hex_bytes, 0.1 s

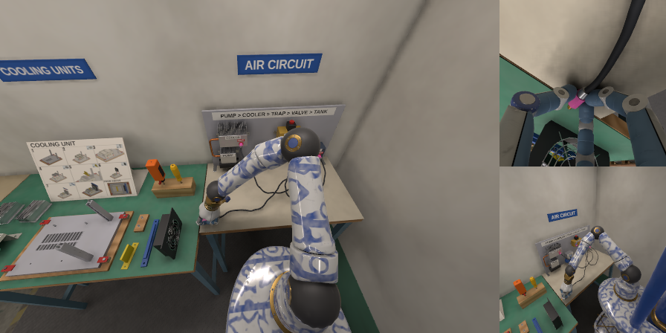R -200 722 350, -34 94 2, 20 9 -98, 9, tips 0 -16 146, 7 8 142, -6 9 143. Base. Camera 735, 0 72 69, 100 0 0

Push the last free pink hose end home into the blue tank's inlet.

7E87FC7B9800800800FFF800800800800800800800800800800800800
